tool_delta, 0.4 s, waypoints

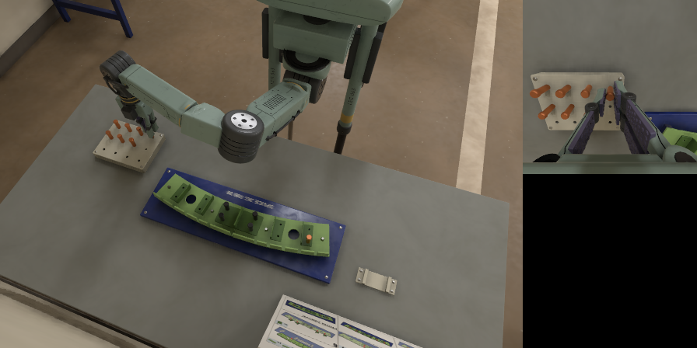R -372 891 676, 0 100 0, 94 0 -35, 13. Base. Camera 1823, -3 87 50, 100 3 0

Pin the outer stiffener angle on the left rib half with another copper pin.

R488547439500500498496 B500500500
